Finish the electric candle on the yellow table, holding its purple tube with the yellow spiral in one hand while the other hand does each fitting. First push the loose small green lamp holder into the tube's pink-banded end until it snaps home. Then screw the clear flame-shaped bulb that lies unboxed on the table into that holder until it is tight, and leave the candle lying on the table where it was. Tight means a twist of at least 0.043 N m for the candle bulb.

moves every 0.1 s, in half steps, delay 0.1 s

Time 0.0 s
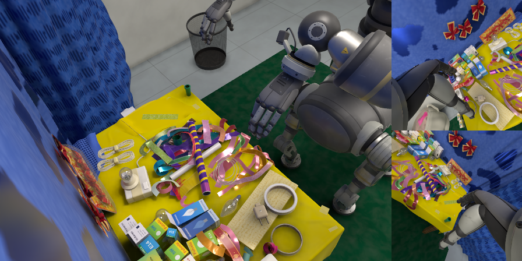C550 R501654478500600500420500440081t513490603i518589604m503590605r489590602l476588586e560600559 L524634368500600500580500559081t513510603i518411604m503410605r489410602l476412586e606613338

hold
R500508500 L500510500
R502526502502500498500e500512496 L500532500502500498500e494530496
R502542502502500496500e500520492 L500550500502500496500e487556489
R498548498e504524490 L498552498e481566485
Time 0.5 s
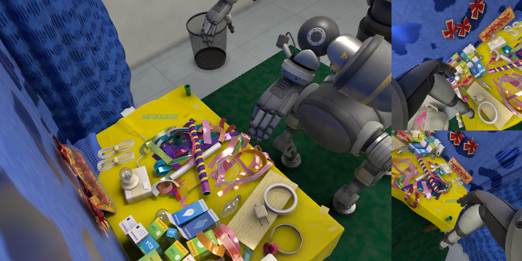C550 R501658479501600501420502440081t513490603i518589604m503590605r489590602l476588586e560601559 L524639369501600501580498559081t513510603i518411604m503410605r489410602l476412586e606616338

R496540498e506520490 L498532498e479558483
R502532504500500500500e504512492 L502512502498500504500e481542485
Re504506496 L500496500498500504500
hold
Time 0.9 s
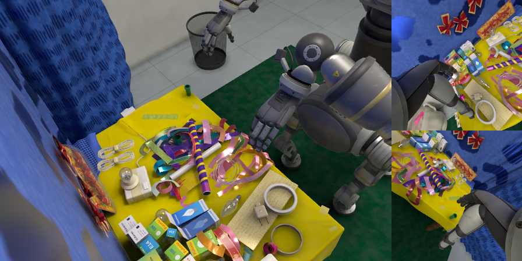C550 R501667479502600502420503441081t513490603i518589604m503590605r489590602l476588586e560605557 L524646368501600501580499559081t513510603i518411604m503410605r489410602l476412586e602628335

hold
hold
hold
hold
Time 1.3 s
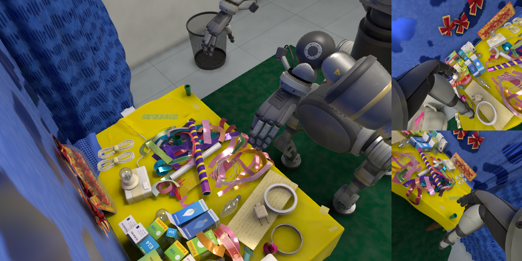C550 R501666479502600502420503441081t513490603i518589604m503590605r489590602l476588586e561605557 L524645368500600500580500559081t513510603i518411604m503410605r489410602l476412586e602628335

Lr500502500
Li501500500m501500500r500521501l501508504
Li502500500r501546487l503534504
Lm502500500r502550465l506553486
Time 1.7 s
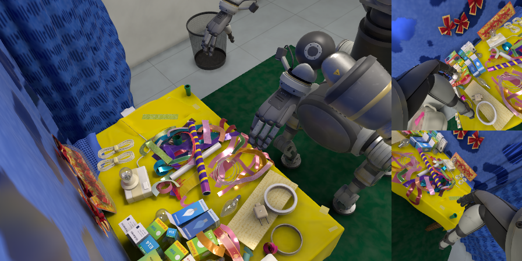C550 R501666479502600502420503441081t513490603i518589604m503590605r489590602l476588586e561605557 L524645368500600500580500559081t513510603i518411604m504410605r489422603l477417588e602628335

Lr502534454l505544465
Lr501512467l502522463
Ll500502478
Lr500500496l500500491
